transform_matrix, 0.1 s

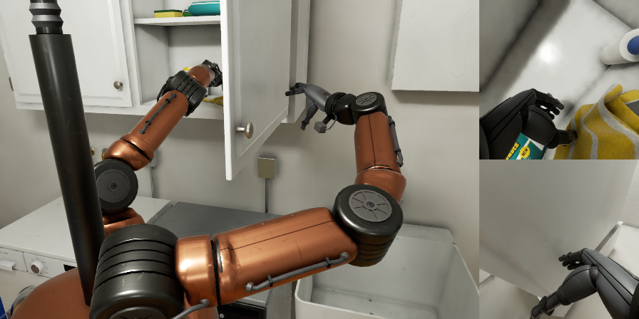R 518 158 1453, -6 81 -58, -6 58 81, 81, tips 13 -11 103, 18 89 104, 3 89 106, -11 90 102. L 582 703 1432, 42 42 -80, -56 -58 -59, 40, tips 13 -13 104, 18 -66 105, 3 -66 105, -11 -65 102. Camera -18 -559 1629, 43 84 -33, 89 -46 -2
right matrix: -0.996 -0.065 -0.065 0.518 -0.090 0.577 0.812 0.158 -0.015 0.814 -0.580 1.453; gripper: 0.081; thumb: 0.013 -0.011 0.103; index: 0.018 0.089 0.104; middle: 0.003 0.089 0.106; ring: -0.011 0.090 0.102
left matrix: 0.715 -0.563 0.415 0.582 -0.699 -0.575 0.424 0.703 0.000 -0.594 -0.805 1.432; gripper: 0.040; thumb: 0.013 -0.013 0.104; index: 0.018 -0.066 0.105; middle: 0.003 -0.066 0.105; ring: -0.011 -0.065 0.102

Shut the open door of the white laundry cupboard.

right matrix: -0.996 -0.065 -0.065 0.518 -0.091 0.577 0.812 0.158 -0.015 0.814 -0.580 1.453; thumb: 0.013 -0.010 0.104
left matrix: 0.715 -0.563 0.415 0.585 -0.699 -0.575 0.424 0.706 0.000 -0.594 -0.805 1.434; gripper: 0.041; middle: 0.003 -0.065 0.105; ring: -0.011 -0.066 0.102
